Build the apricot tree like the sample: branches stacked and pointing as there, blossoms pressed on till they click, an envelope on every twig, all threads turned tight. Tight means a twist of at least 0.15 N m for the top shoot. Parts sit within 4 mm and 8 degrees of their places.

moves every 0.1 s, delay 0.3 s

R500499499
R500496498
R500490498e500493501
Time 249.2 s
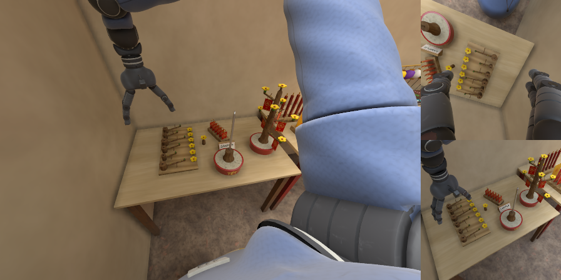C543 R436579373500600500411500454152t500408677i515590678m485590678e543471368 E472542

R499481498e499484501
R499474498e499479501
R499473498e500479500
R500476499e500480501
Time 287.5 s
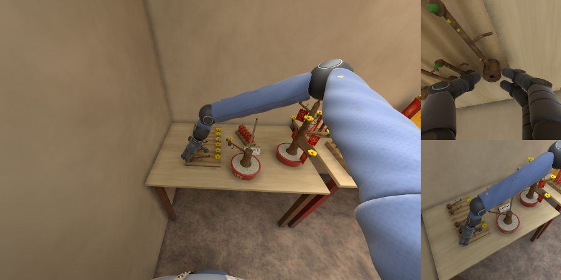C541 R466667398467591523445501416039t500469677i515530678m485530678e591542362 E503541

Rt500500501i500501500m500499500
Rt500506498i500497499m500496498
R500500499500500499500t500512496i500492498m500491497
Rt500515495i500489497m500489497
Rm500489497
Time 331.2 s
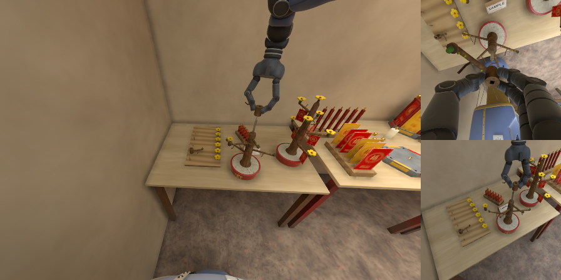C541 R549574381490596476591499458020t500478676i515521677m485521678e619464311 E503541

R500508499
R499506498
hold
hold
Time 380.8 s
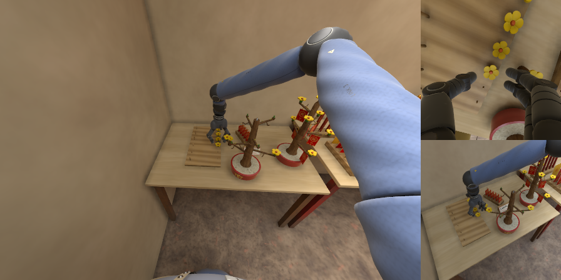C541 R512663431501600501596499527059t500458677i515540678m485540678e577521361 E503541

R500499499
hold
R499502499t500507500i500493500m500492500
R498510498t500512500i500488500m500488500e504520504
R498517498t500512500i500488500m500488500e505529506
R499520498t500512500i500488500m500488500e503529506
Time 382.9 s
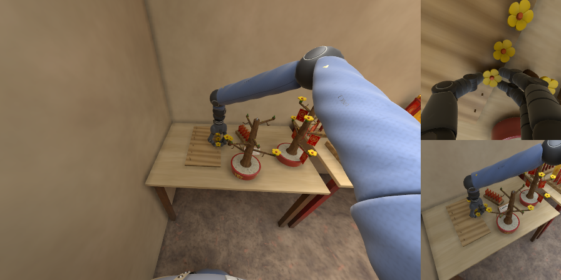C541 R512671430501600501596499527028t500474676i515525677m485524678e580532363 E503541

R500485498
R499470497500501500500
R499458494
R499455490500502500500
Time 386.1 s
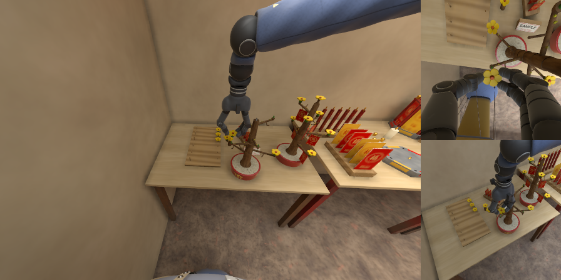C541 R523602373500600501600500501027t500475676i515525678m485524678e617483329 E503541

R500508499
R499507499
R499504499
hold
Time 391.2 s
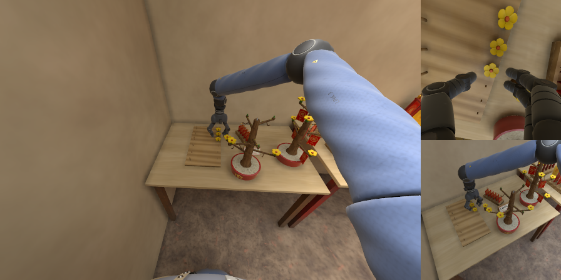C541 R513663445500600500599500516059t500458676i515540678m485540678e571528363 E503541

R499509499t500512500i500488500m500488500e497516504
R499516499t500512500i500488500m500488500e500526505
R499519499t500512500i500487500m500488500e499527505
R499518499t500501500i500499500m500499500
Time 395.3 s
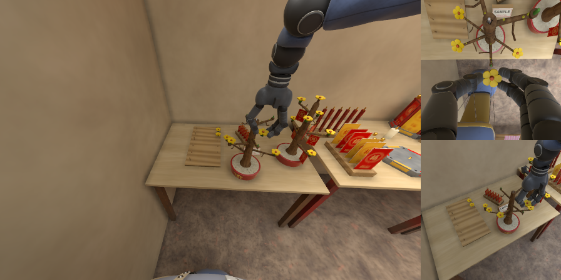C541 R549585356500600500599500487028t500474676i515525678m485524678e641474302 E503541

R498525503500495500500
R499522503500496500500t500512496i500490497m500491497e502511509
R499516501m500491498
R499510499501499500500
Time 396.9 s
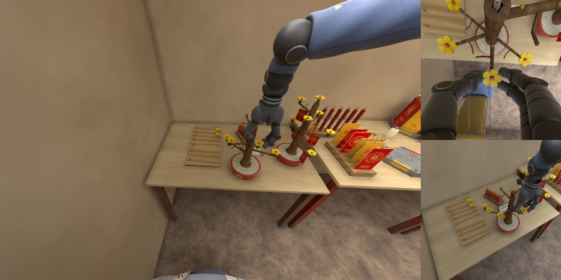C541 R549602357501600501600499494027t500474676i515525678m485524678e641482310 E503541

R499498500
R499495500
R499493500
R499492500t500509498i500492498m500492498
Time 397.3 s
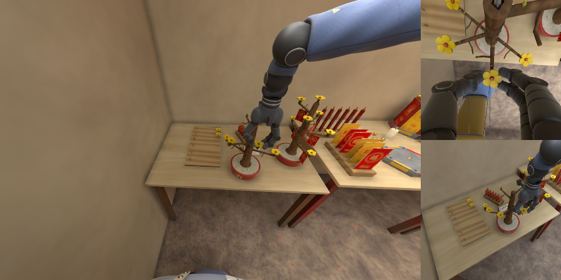C541 R549602357501600501600499494027t500474676i515524678m485524678e641482310 E503541

R498494499t500507498i500493498m500494498
Rt500509498
Rt500510497i500492498m500493498
Rt500512496i500491497m500492497
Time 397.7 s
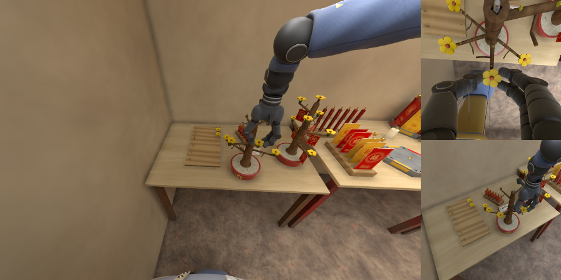C541 R549600357501600501600499494028t500474676i515525678m485524678e641481309 E503541

Rt500509497i500493498m500493498
R499498498t500503499i500498499m500498499
R499500498t500499500i500501500m500501500
Rt500498500i500502500m500502500
R499499499t500497500i500503500m500503500
Rt500496500i500504500m500504500
Rt500497500m500503500
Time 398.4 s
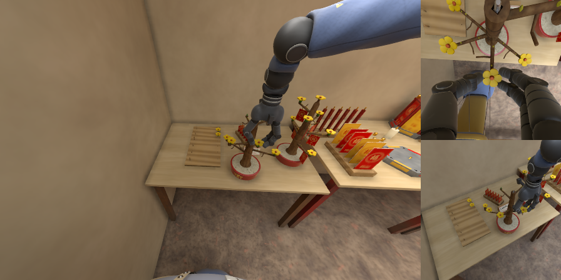C541 R549601357501600501600500494031t500473677i515526678m485525678e641482310 E503541

hold
R498497500t500497500i500504500m500504500
R493487503t500490500i500510500m500511500e495492498
R487477508500499500500t500490500
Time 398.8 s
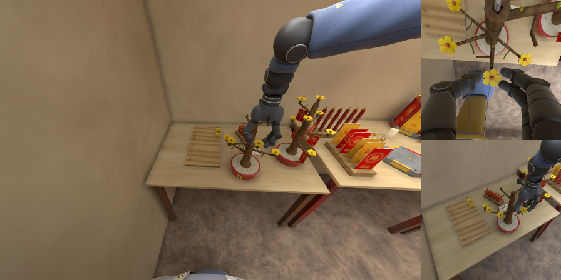C541 R549601357501600501600500494038t500469677i515530678m485529678e641482310 E503541

R476474515500498500500
R466478522500498500500m500503500
R458484528500497500500e460488524
R454487532500497500500
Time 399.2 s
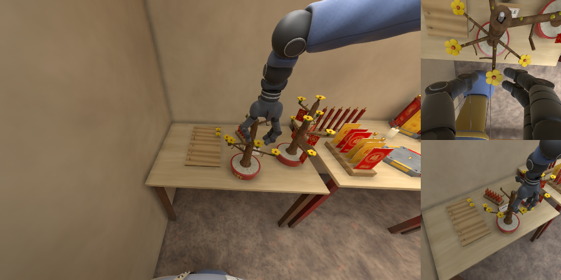C541 R545595360500600501600500495056t500460677i515539678m485538678e635477311 E503541

R454489534500497500500
R457494534500497500500
R466504536501496500500
R476515537501497500500e470511524
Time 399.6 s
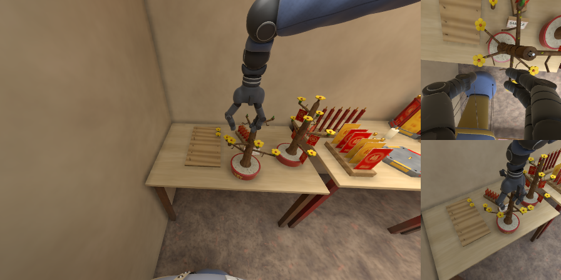C541 R531589371501600500600499499059t500458677i515540678m485540678e622473318 E503541

R487528539501497501500e477518524
R494536541501497501500
R499541542501497500500
R499542542501497500500
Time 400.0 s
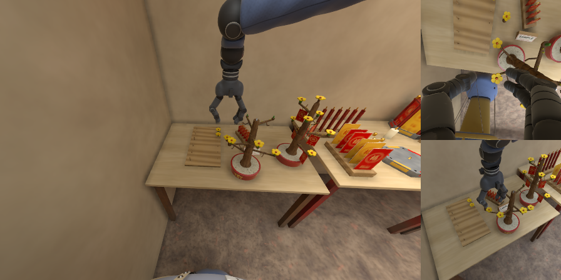C541 R516592388501600500600499504059t500458677i515540678m485540678e602476332 E503541

R499542542502497500500
R499542541502496500500
R500542541502496500500
R500541542502497500500
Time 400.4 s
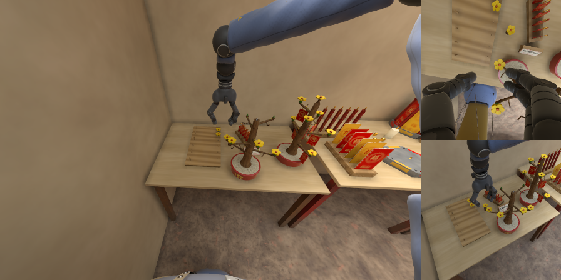C541 R515609406501600499600499508059t500458677i515540678m485540678e593487343 E503541

R500542542501497500500e476533522
R500542542501497500500e474535521
R500542542502497500500e472538521
R499542542502497500500e476548521
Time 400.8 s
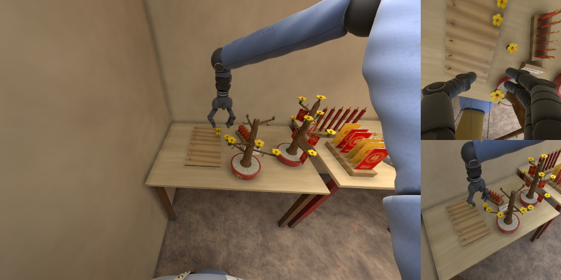C541 R514627424501600500599499514059t500458677i515540678m485540678e583500352 E503541

R499542543502497500500e481562522
R501543542501497500500e476564520
R501544542501497500500
R500539538502497500500
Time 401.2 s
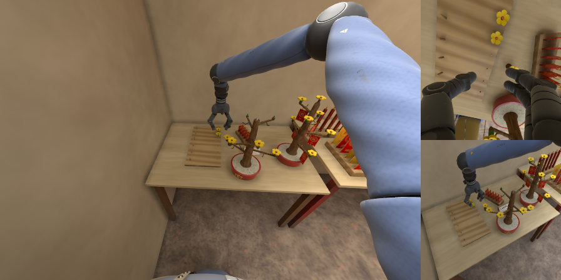C541 R514645443501600499598499518059t500458677i515540678m485540678e573519361 E503541

R500523523
R501507508
hold
hold
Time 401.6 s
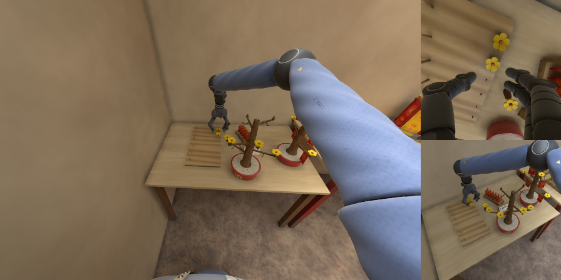C541 R514662459500600499597500523059t500458677i515540678m485540678e559538365 E503541

hold
hold
R499500500
hold
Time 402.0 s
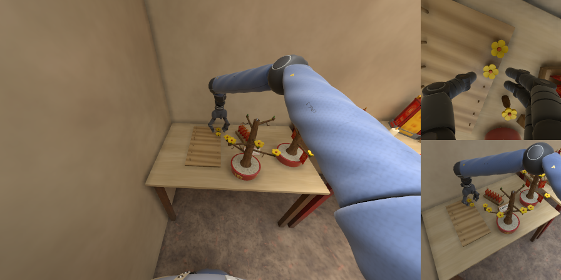C541 R514663460500600501597500523059t500458677i515540678m485540678e560538366 E503541

hold
R500499499
hold
hold
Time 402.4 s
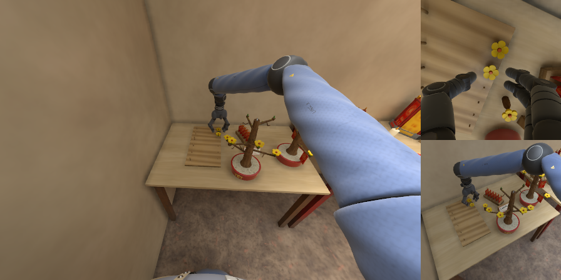C541 R514663460500600501597499523059t500458677i515540678m485540678e560538365 E503541

R498507498t500509500i500491500m500492500
R498515498t500512500i500487500m500488500
R498520498t500512500i500487500m500488500
R499517498t500512500i500488500m500488500
R499510498t500505500i500494500m500495500
Ri500499500m500495500
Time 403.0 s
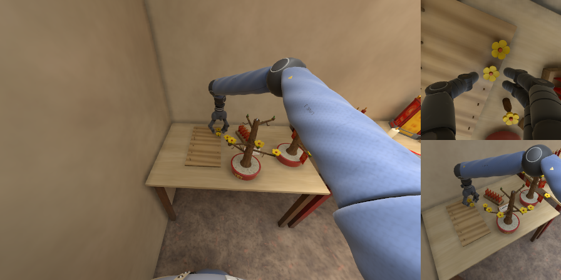C541 R514668460500600501597499523041t500467677i515531679m485532678e559542366 E503541

Rt500504498i500497498m500498499
Rt500508497i500494497m500496498
Rt500511496i500491497m500494497
Ri500492498m500493498
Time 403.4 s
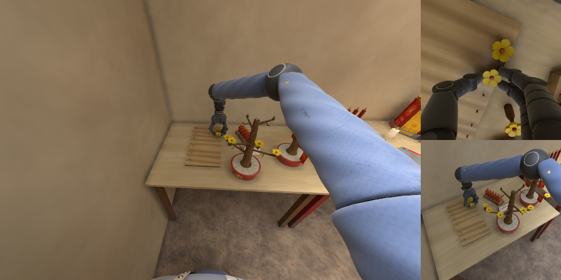C541 R514672460500600501597499523030t500473677i515525679m485525678e559544366 E503541

hold
hold
hold
hold
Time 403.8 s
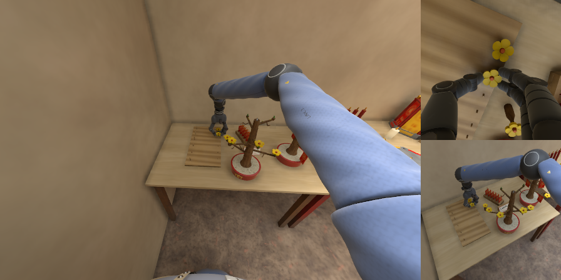C541 R514672460500600501597499523028t500474676i515524678m485525677e559544366 E503541

R500498498
hold
hold
hold
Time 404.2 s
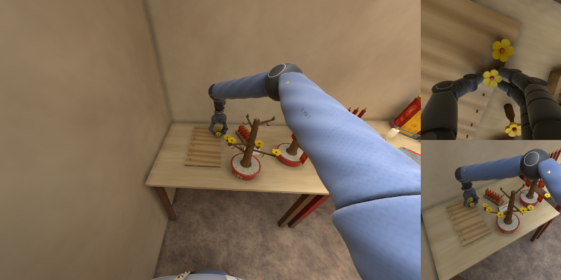C541 R514672460500600501597499523028t500474676i515524678m485525678e559543366 E503541

R500482497
R501466495500501499500
R504455489500503499500
R507455482499505500500
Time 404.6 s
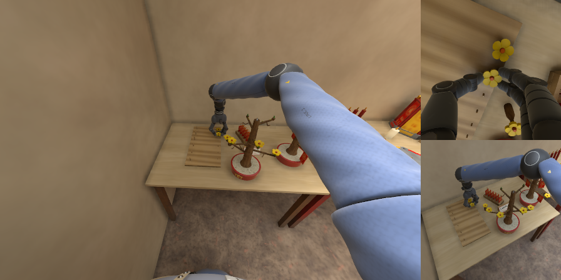C541 R514670459500600501597499523028t500474676i515524678m485525678e560542366 E503541

R512451475499508500500
R514447469499510500500
R515446466500510500500
R516446465499510500500
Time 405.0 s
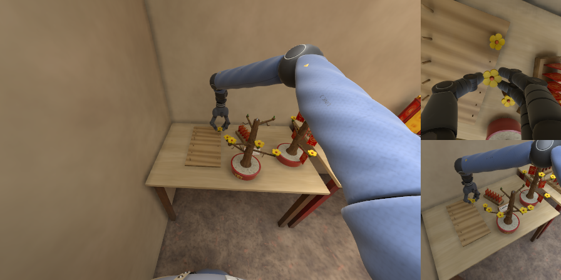C541 R517651453501600501599499515028t500474676i515524678m485525678e571526363 E503541

R516446465499511500500
R515446465498511500500
R516445465498511500500
R516446465498510500500
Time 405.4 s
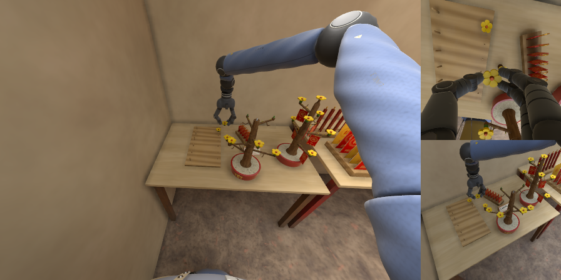C541 R523628439501600502600499500028t500474676i515524678m485525678e588510355 E503541

R517446464499511500500
R518447465499511500500
R519447465499511500500e525473474
R518448465498510500500e521471472
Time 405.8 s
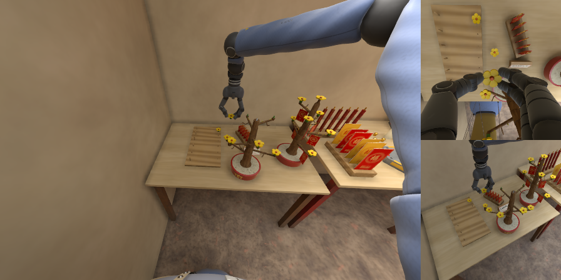C541 R531606424501600502599500485028t500474676i515524678m485525678e603497345 E503541

R518451466498510500500e514463468
R517455469498510500500e507454463
R513465473499508499500e501458467
R510478480499506499500e500471475
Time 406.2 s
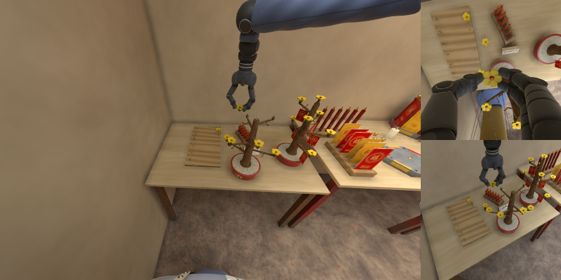C541 R539584410500600502595500470028t500474676i515524678m485525678e614483331 E503541

R506491489e500485487
R502497496
hold
hold
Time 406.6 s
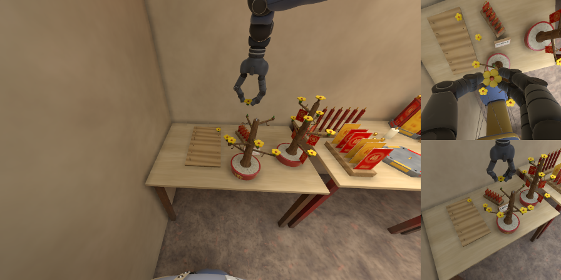C541 R544575402501600501592500461028t500474676i515524678m485525678e615469320 E503541

hold
hold
hold
R498498499
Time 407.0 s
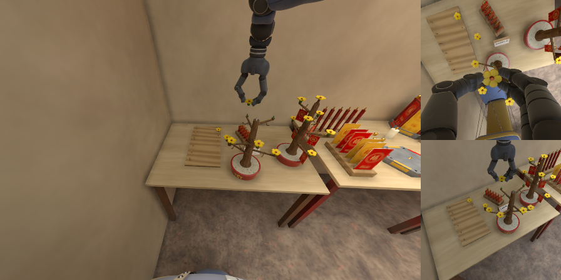C541 R544575402501600500592499462028t500474676i515524678m485525678e614469320 E503541

hold
hold
hold
R501510500t500510497i500491497m500492497
R503522503500499500500t500511496i500490497m500491497
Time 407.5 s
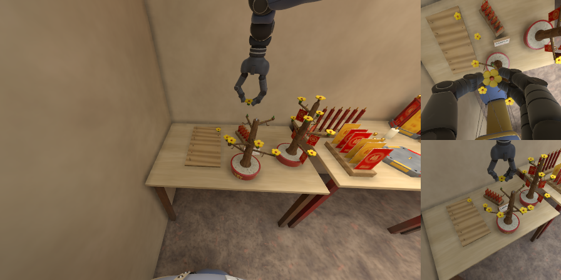C541 R543575402501600500592499462028t500474676i515524678m485525678e614469320 E503541

R503527504t500512496
R502523503501499500500
R501516500501499500500
R500510499
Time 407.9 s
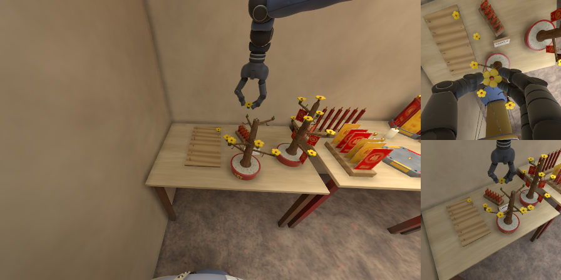C541 R545582403501600500593499462027t500474676i515524678m485525677e616473323 E503541

R499508499
R499508499
R499504499
hold
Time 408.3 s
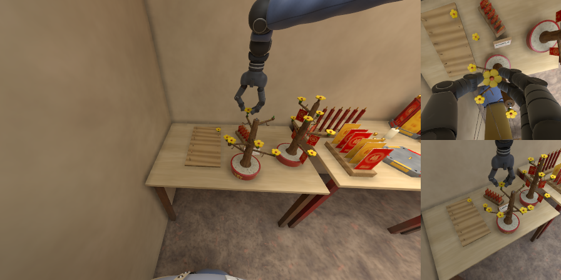C541 R545588404501600501593500463027t500474676i515524678m485525677e617476324 E503541

R498498499
hold
hold
R499499499
hold
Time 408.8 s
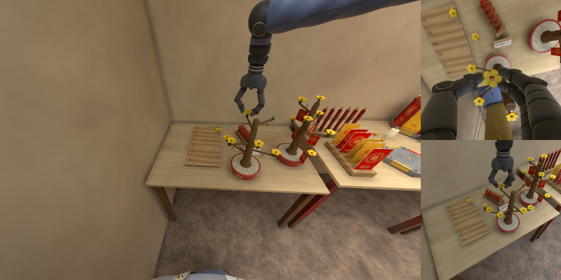C541 R545590404501600501593500463027t500474676i515524678m485525677e617477325 E503541

R500500499
hold
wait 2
R498503499
R499507499
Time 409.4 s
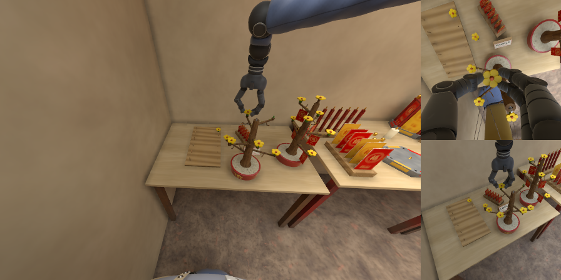C541 R545590404501600501593500463027t500474676i515524678m485525677e618477325 E503541

R499508499e499504503
R499506499
R499505498
hold
R500501498
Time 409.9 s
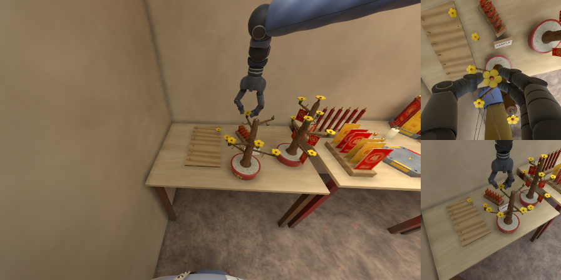C541 R545592404501600501593500463027t500474676i515523678m485524677e617478325 E503541

R500497498
R499494498
R499493498
hold
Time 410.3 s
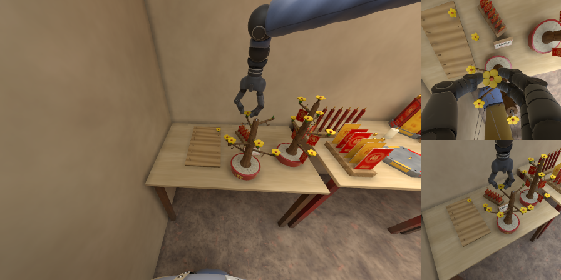C541 R545592404501600501593500463027t500474676i515523678m485524677e617477325 E503541

hold
hold
hold
hold
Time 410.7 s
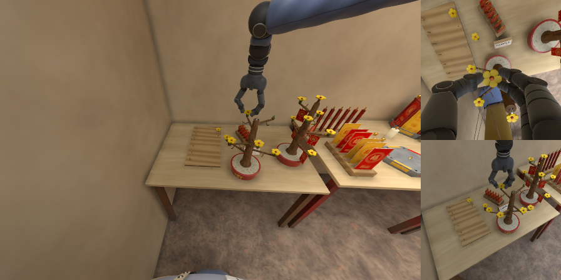C541 R545591404501600501593500463027t500474676i515524678m485525677e617477325 E503541

R499499499t500506499i500495499m500495499
R499500499t500499500i500499500m500499500
R499501499t500499500i500501500m500501500
Rt500498500i500503500m500503500
Rt500498500i500504500m500504500
hold
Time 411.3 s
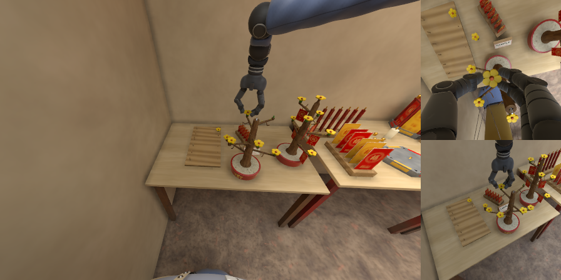C541 R545591404501600501593500463030t500472676i515524678m485525678e617477325 E503541

R499497500t500497500i500504500m500503500
R502488505500501500500t500489500i500512500m500511500
R506481512501502499500t500489500
R507488522501504499500i500509500m500508500
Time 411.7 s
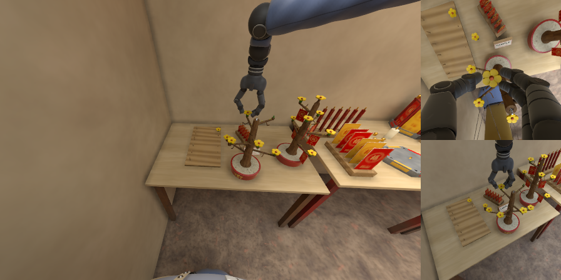C541 R545591404501600501593500463037t500470677i515529678m485529678e617477325 E503541

R505502530501506499500t500496500m500504500
R500519536501508498500
R492531538502509498500
R484540537502509498500e471527533
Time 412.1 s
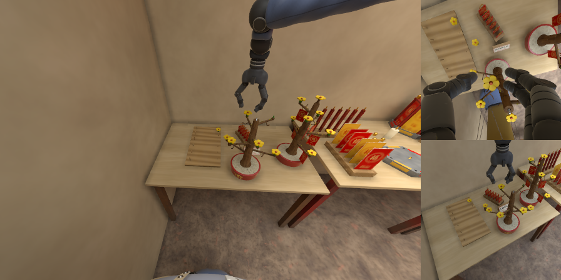C541 R548587413501600501591499458058t500459677i515540678m485539678e613477327 E503541

R479543535502509498500e468530534
R476544534503509498500e466534534
R476545533503509498500e467538532
R477545533503509499500e465538530
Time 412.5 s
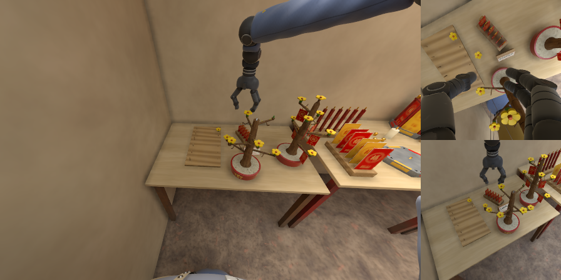C541 R543603429504600502584497446059t500458677i515540678m485540678e601487340 E503541

R477545534503509499500
R477544534503509498500
R476545534503509498500
R476545535504509499500
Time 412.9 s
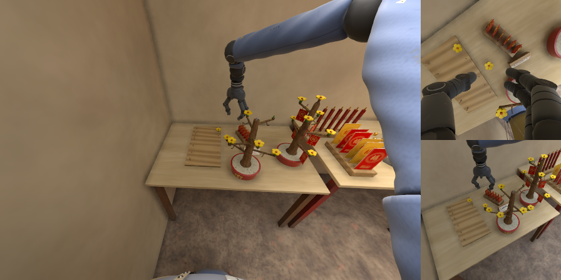C541 R534622444507600503576497436060t500458677i515540678m485540678e586502352 E503541

R476545534504509499500
R476546534504509499500
R476545534503509498500
R478542532503509498500
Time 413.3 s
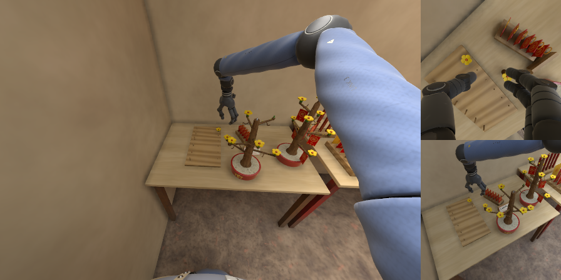C541 R525641459509599505567498426060t500458677i515540678m485540678e568521362 E503541

R479539530504508499500
R485527521504505499500e452548499
R492512509e474524499
hold
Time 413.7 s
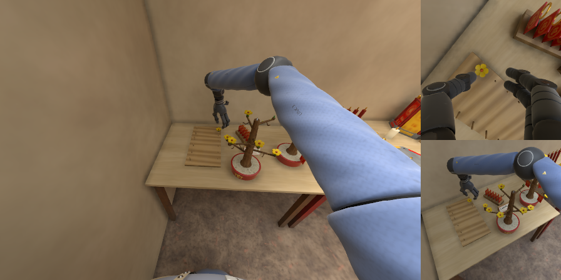C541 R517660473512599506557498418060t500458677i515540678m485540678e543545365 E503541

hold
R500499498
hold
R499501498t500505500i500495500m500495500
